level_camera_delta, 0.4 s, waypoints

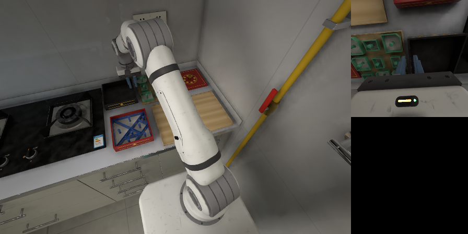R -234 586 659, 0 100 0, -94 0 -33, 20. Base. Camera 688, 0 80 60, 100 0 0

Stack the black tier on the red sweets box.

R498567507 B500500500
